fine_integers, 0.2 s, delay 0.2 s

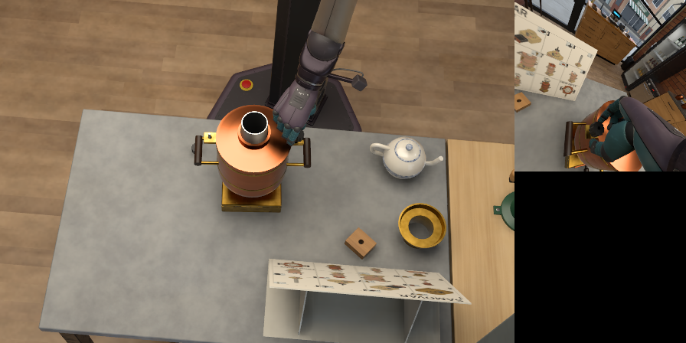R 442 182 1062, 0 0 -100, 100 -9 0, 18, tips 15 24 124, 15 70 126, 6 44 73, -10 39 65, -22 39 59. Base. Camera 1236 417 2571, -40 -16 -90, -44 90 3
44228,18194,106231,23160,21186,6,1848,1517,2377,12418,1506,7023,12561,604,4426,7278,-970,3932,6505,-2159,3912,5903,0,0,0

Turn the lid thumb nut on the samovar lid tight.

44260,18657,106478,23160,21186,7,1826,1531,2355,12420,1492,6976,12553,604,4326,7378,-970,4032,6605,-2137,3952,5896,-15,-1,1
